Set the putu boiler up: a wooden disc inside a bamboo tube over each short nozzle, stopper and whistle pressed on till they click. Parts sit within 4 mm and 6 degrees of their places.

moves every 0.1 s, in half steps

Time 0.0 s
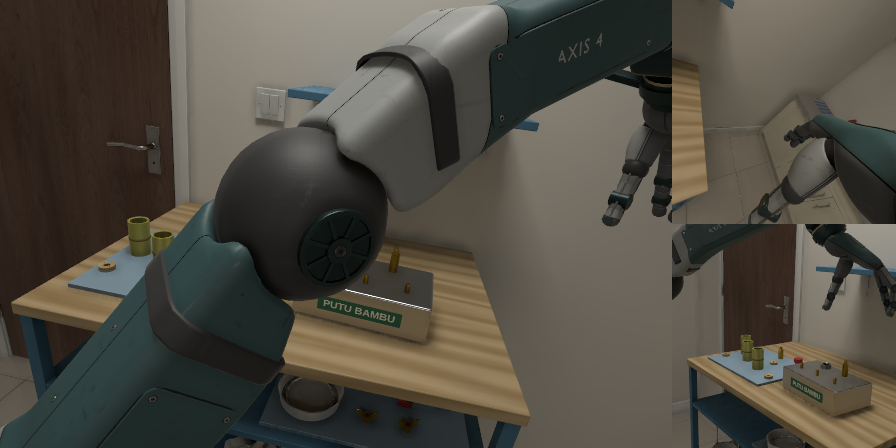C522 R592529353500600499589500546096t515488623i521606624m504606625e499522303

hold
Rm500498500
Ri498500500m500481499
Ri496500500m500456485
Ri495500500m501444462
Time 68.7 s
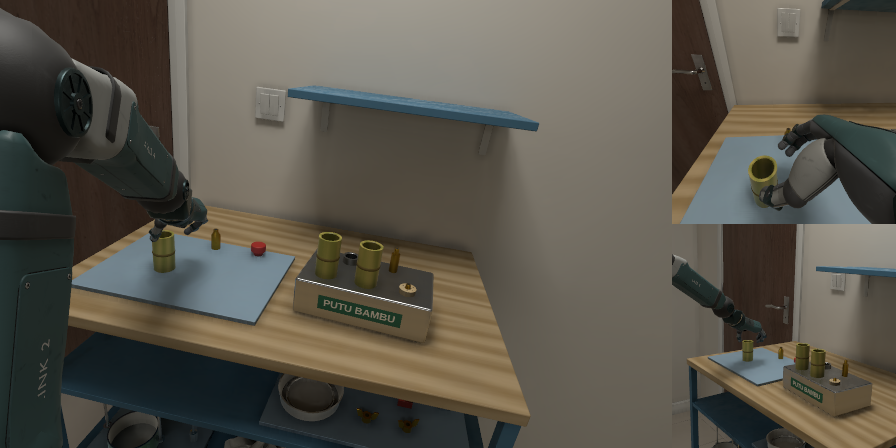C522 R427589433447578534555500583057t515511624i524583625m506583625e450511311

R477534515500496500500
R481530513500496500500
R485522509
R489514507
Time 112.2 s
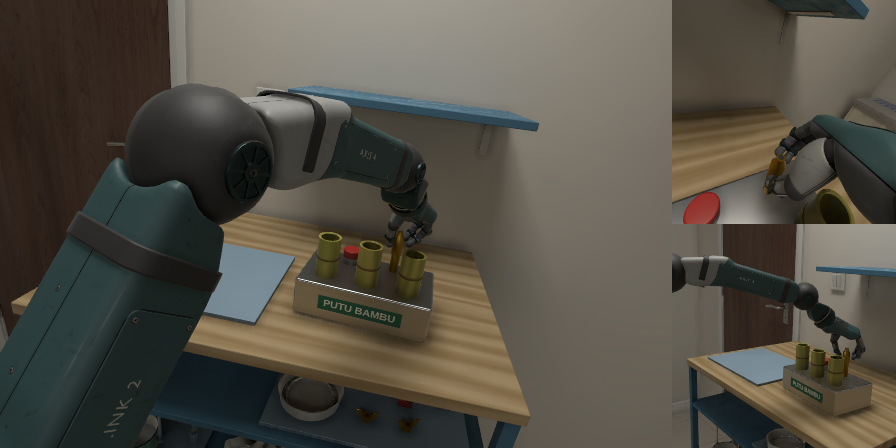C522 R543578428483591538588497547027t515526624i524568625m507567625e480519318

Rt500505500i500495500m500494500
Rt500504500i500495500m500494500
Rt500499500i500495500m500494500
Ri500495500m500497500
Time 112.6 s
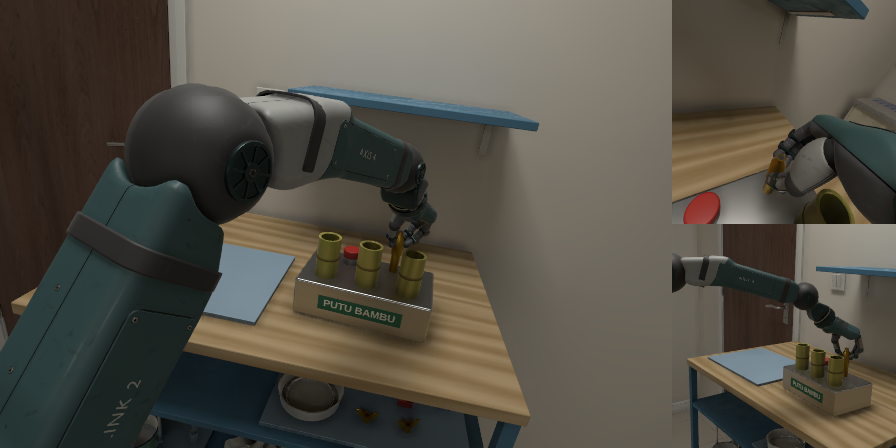C522 R543578428483591538588497547018t515528625i524562626m507561626e480519318

Rt500504499i500499500m500498499
Rt501512498i499498499m499496498
Rt502516495i499494497m499493496
Rt502516495i499492497m499492496
Rt502516495m500491496
R500496500
hold
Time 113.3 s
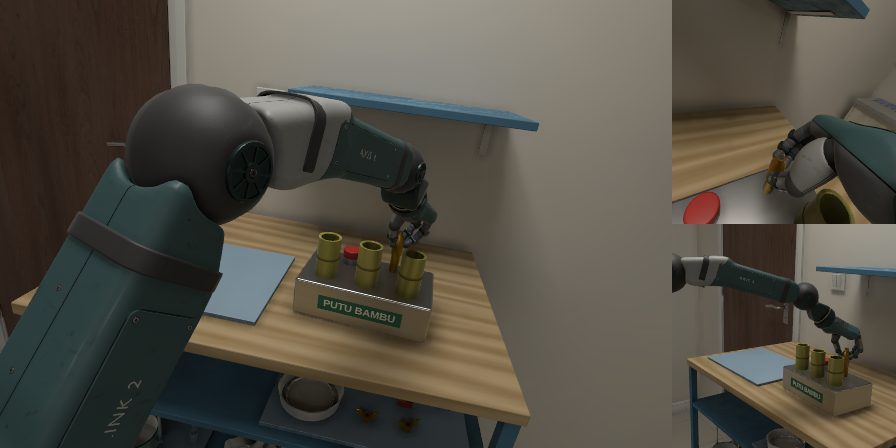C522 R543578428483591538588497548015t515531624i524561625m507560625e480519318

R500494500
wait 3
R498496499t501511497i499495499m499494498
R498498499t500503499i500499499m500498499
Rt500499500i500501500m500501500
R500500500t500496500i500503500m500503500
Rt500495500i500505500m500506500
Rt501492500i500509500m500511499
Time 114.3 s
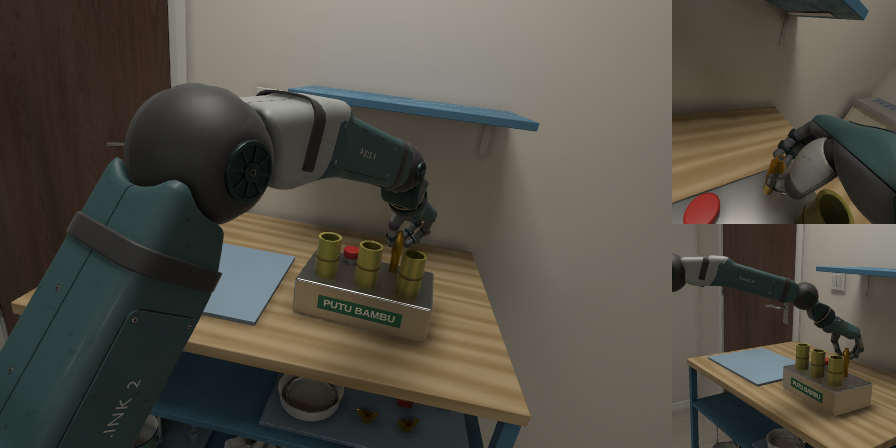C522 R543578428483591538588497547022t514527624i524564625m506563626e480519318

Rt501495500i500507500m500508500
Rt500498500
R500500500
hold
hold
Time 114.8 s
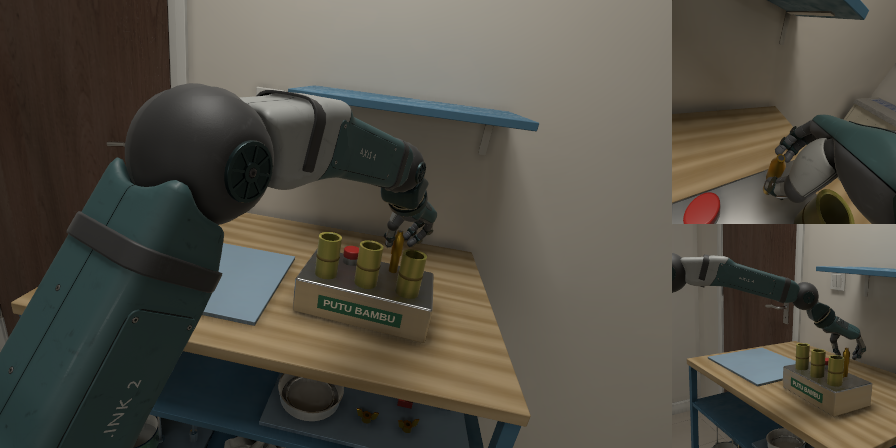C522 R543578428483591538588497547033t515523624i524571625m506571626e480519318

R498488499t500488500i500511500m500511500
R500476497t500477500i500523500m500523500
R498460496
R496448489
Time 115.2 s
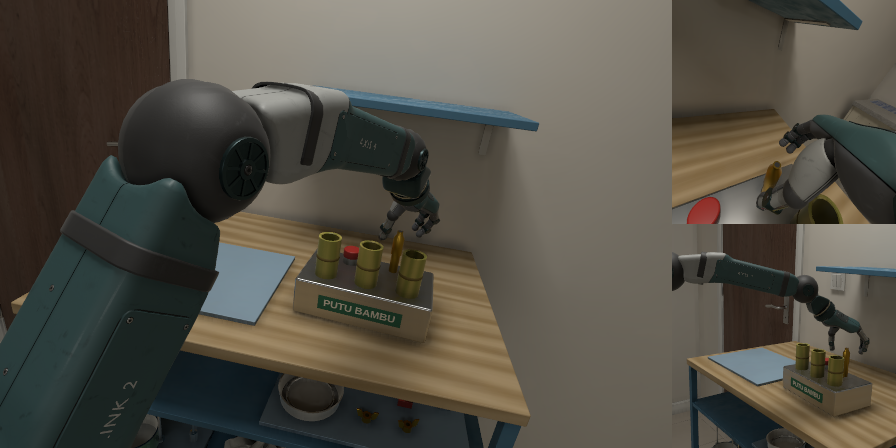C522 R543573427483591538588497547070t515505625i524590626m507590626e479518318

R484444469
R472444446
R459446430
R452452427
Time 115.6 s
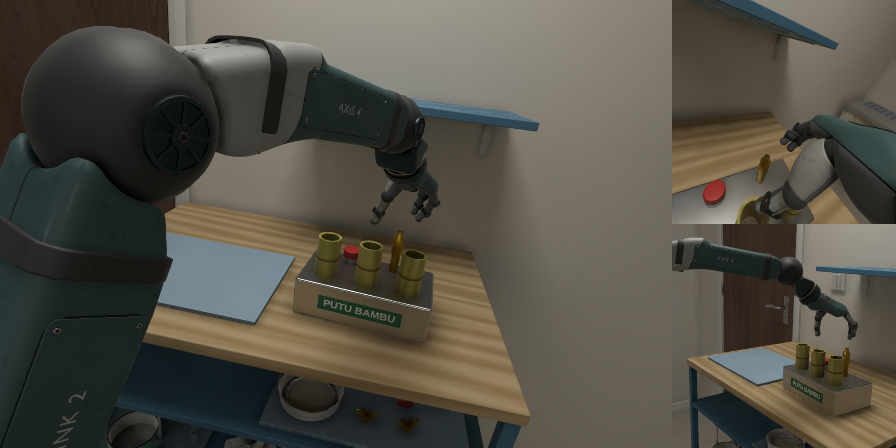C522 R536560415483591538588496547079t515500624i524594625m507594626e472512307

R455458432
R465466445499500502500
R476474463
R487482479
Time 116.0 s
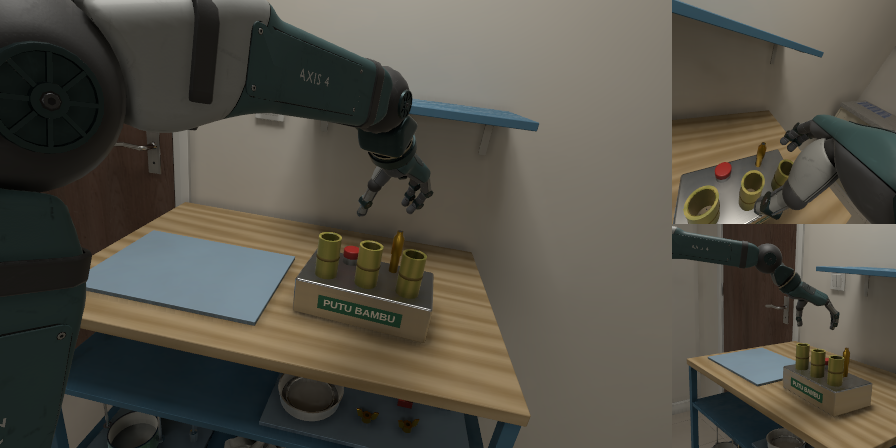C522 R529553404483591538588497547079t515500624i524594625m507594626e464508295

R494492492
R498498499500500500500
hold
hold
